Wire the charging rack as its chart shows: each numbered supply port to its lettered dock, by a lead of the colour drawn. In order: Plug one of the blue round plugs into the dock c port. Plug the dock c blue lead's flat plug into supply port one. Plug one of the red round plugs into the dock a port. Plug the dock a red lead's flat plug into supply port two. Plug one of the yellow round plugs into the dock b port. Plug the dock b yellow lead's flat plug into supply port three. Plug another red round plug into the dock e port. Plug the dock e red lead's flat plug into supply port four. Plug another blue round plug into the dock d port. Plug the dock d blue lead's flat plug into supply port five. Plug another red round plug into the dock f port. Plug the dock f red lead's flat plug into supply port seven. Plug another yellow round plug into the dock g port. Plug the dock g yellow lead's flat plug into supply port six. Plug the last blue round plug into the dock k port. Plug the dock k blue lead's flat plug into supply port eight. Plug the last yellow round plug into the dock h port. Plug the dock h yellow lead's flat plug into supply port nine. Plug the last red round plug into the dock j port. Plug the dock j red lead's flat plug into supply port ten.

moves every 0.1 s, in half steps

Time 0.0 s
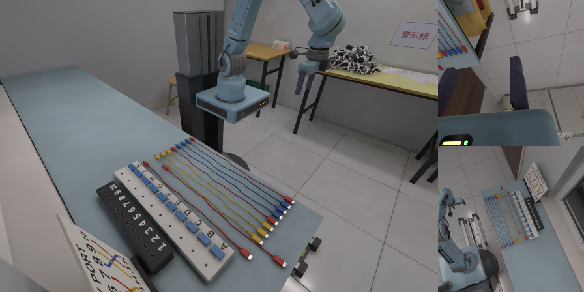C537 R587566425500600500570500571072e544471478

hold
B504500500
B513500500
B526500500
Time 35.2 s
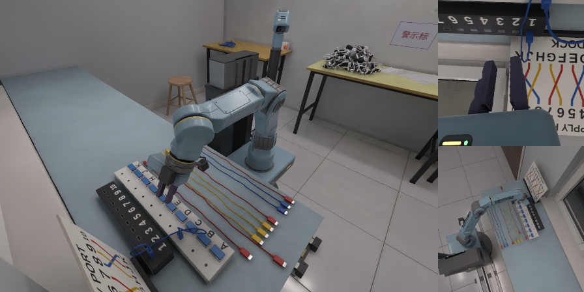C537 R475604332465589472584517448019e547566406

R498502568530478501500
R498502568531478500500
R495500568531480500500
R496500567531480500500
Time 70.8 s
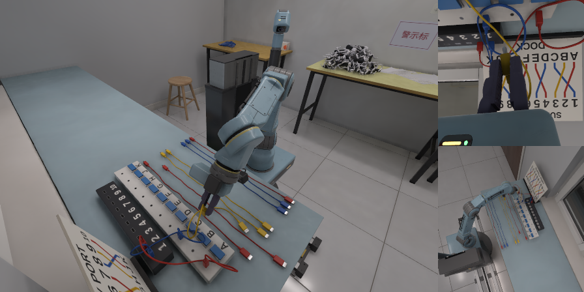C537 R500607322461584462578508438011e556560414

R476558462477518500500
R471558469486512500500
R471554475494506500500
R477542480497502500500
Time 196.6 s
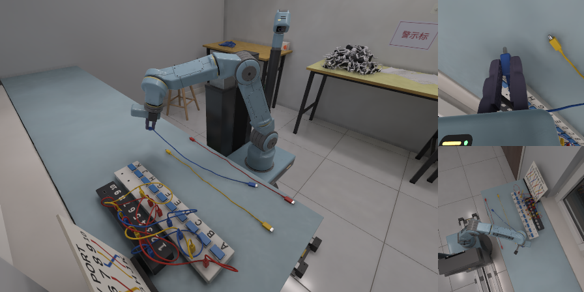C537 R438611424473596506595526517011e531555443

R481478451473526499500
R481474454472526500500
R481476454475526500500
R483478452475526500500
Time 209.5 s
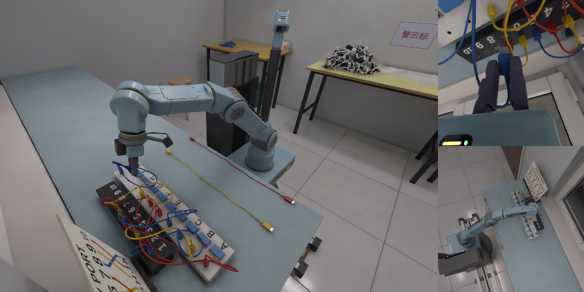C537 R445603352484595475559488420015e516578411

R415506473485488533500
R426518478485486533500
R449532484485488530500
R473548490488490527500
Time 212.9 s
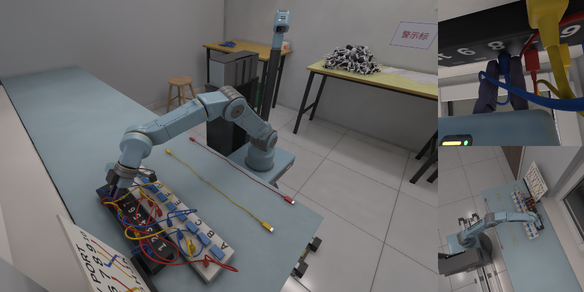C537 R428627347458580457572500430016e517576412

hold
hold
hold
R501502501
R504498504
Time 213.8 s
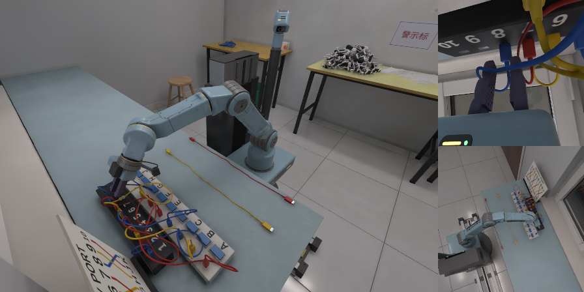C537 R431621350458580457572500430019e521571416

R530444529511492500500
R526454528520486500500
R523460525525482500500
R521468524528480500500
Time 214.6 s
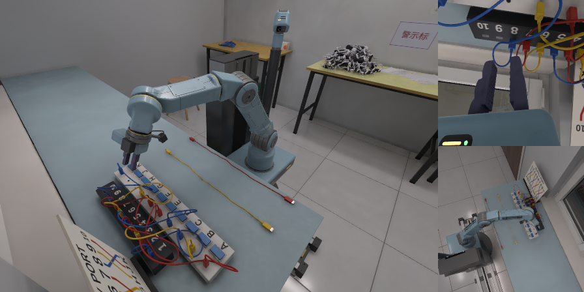C537 R442607364466592479587522455019e527566420

R522502544528478500500
R522500544531480500500
R522500544531480500500
R520500545530478501500
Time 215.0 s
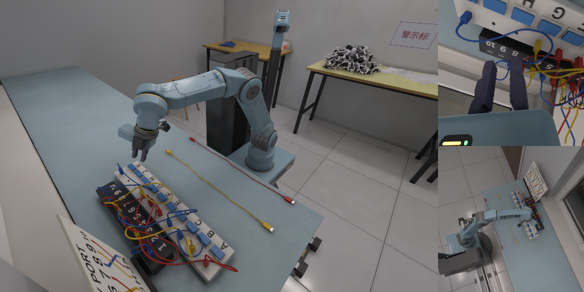C537 R446607374468595495592529476019e530563422

R520500545530478501500
R522500544531478500500
R519500544531480500500
R519500544530480501500
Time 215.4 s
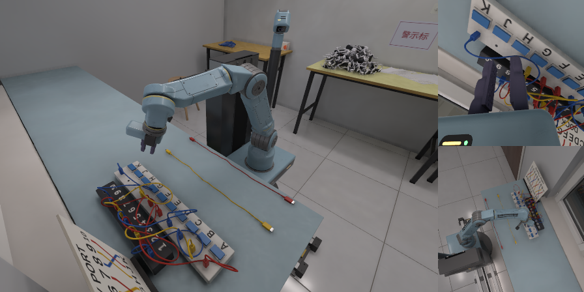C537 R451607384467594511594533499019e535560424

R520502542530478501500
R519504541531478500500
R516514538531478500500
R515522537528480500500
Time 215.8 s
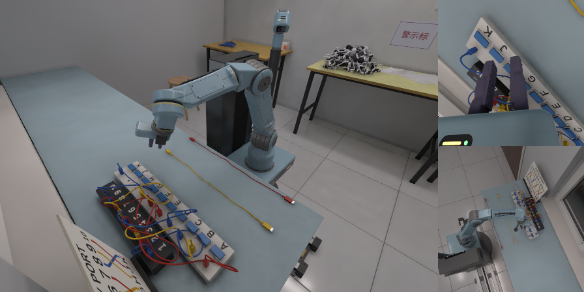C537 R455609393464589526593531522019e539557426

R515524537528480500500
R514526534530478501500
R514526534530478501500
R514526534530480501500
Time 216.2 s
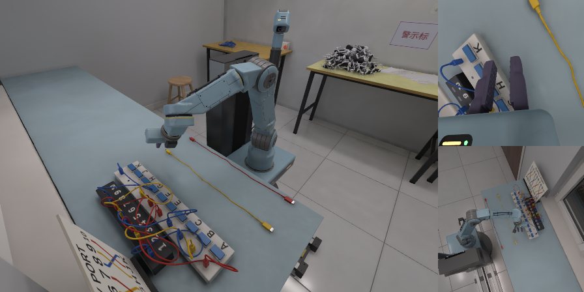C537 R458614401458582539587524543019e543556428

R514526534531480500500
R516524532528478500500
R513524532528478500500
R513524532530480501500
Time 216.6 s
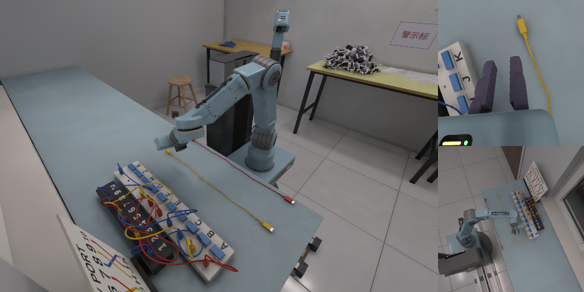C537 R461620408451572549579512561019e547554429

R513528530530480501500
R509530528524482501500
R499536524514488500500
R495538520507496499500
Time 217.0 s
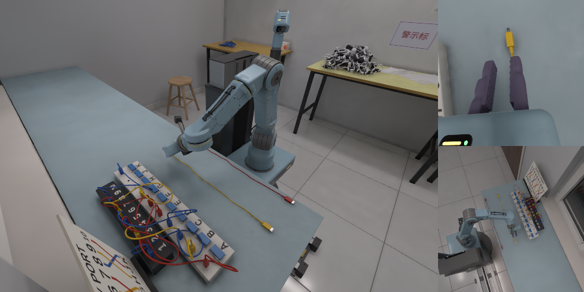C537 R462627414444562554570501571019e548554428

R493532513
R494520506
R497508503
hold
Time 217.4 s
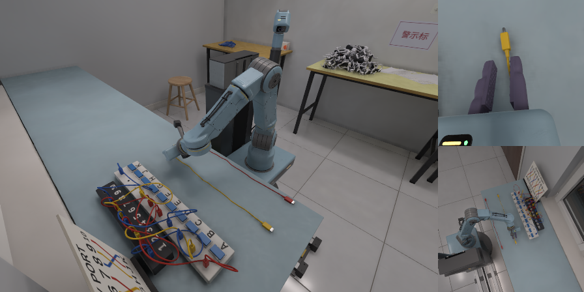C537 R461631416444562555570500571019e546556426

hold
R490504510501498501497
R479510521
R473514527
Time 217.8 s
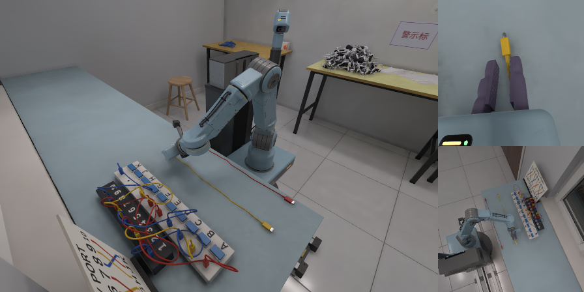C537 R459632419443561555569500572016e545556426

R475516523
R483518517
R490520510
R494518506
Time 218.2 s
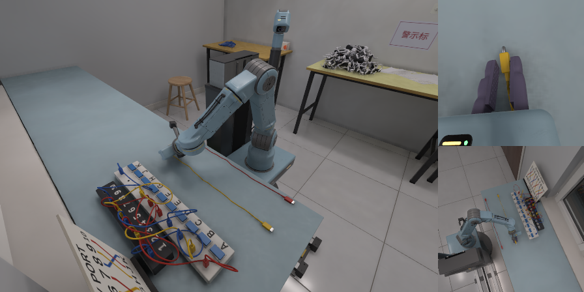C537 R455636422443561555569500572016e542557425

R496514504
hold
hold
R499504501500500500492
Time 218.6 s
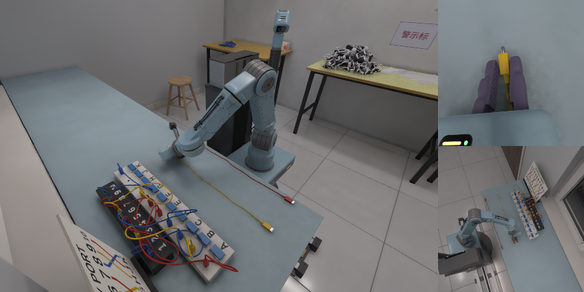C537 R455638423443561555569500572016e542558424

R499504501500500500492
R499504501500500500492
R499504501500502500488
hold
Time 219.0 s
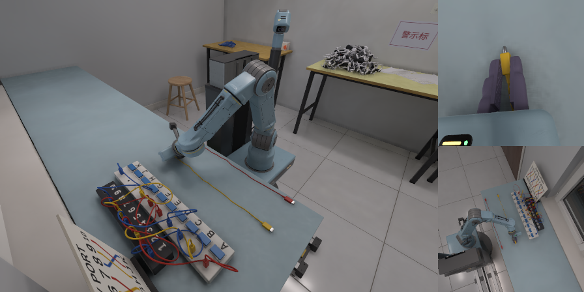C537 R455638423443561555570500572011e542558424

R496498504
R493488507
R489466511497500497500
R487450513494500494500
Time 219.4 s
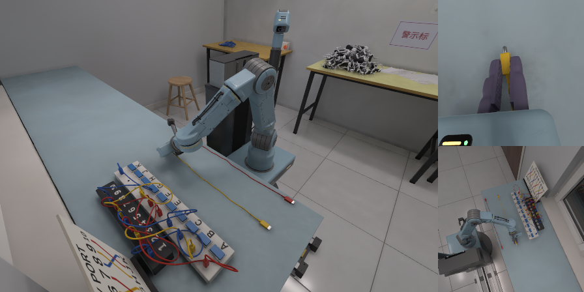C537 R453633425444563554570500572011e542557426

R485442507487504493500
R484444499482510493500
R487454485476516496500
R491466472473520499500
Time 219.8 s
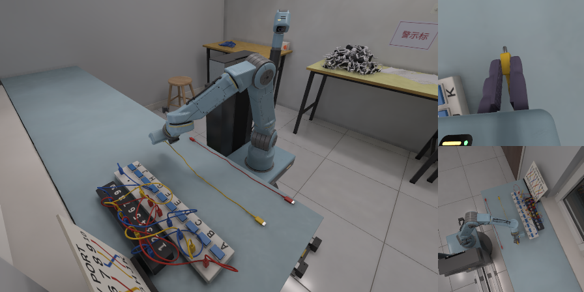C537 R450622423451573548576508564011e542554432

R493472465472522500500
R494472463470522499500
R494474463470522499500
R494474463469522500500
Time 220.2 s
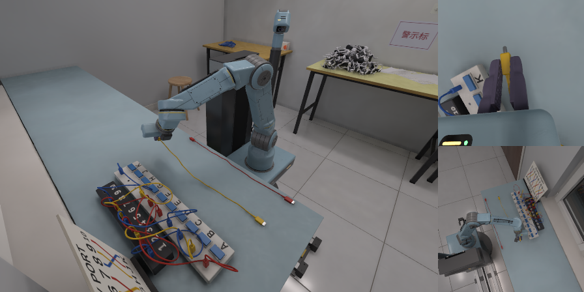C537 R449616415459583538586521547011e540555432

R494474463469524500500
R494472463470524499500
R493472462470522499500
R494472463469522500500
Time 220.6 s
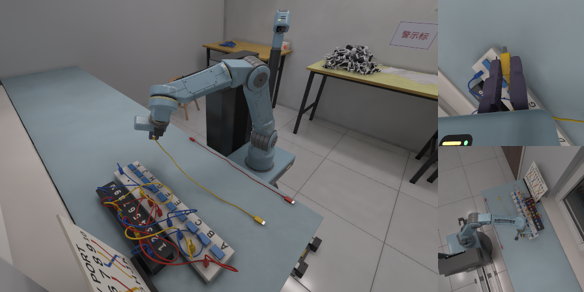C537 R447609407465590525592529526011e537556431

R494472463469522500500
R493472462470522499500
R494478460470524499500
R500486458472524500500
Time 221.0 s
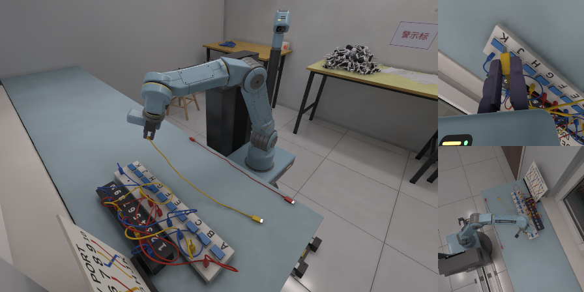C537 R446604398468594510595532502011e535557431

R502492455472522500500
R505496452469522500500
R507500450469522500500
R508500452470522499500
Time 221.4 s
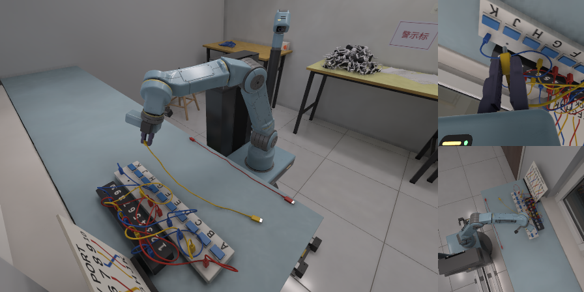C537 R447603387468595493593530479011e535558430

R507500450470522499500
R505500452469522500500
R504504456470522502500
R498510462472522500500
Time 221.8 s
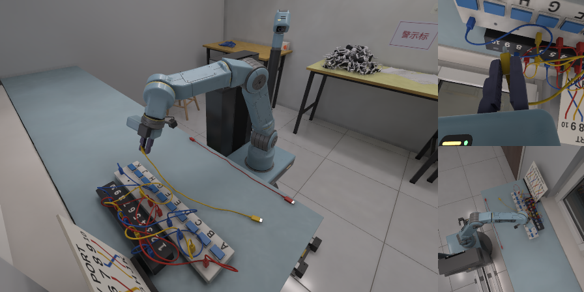C537 R448604377466591478588522457011e536557429

R491520469470522499500
R486528475469522500500
R483532478469524500500
R481534479470522499500
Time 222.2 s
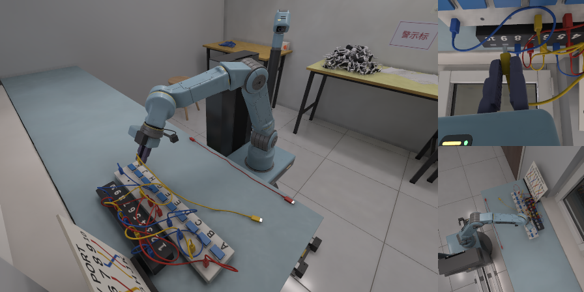C537 R445610371461585464578510439011e536558429

R480536480475520500500
R480538480479516502500
R479542476486510500500
R479542479
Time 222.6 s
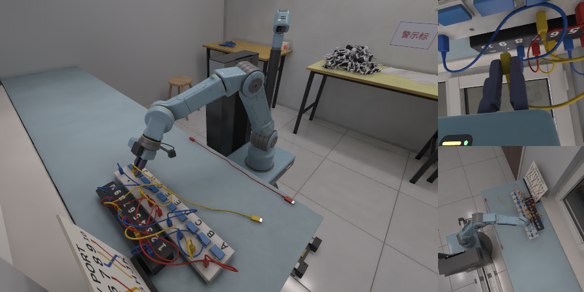C537 R440619366458580457572501430011e532560427

R483534483
R489522489
R494510494
hold
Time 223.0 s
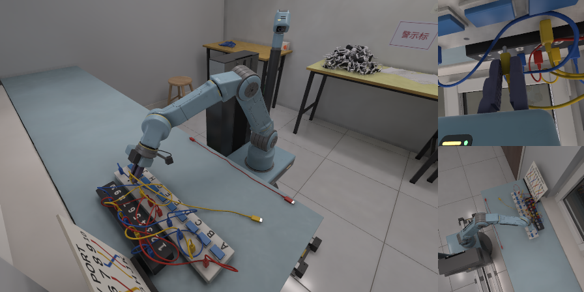C537 R438623364457580457572501431011e529562424

hold
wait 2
R500502500
hold
hold
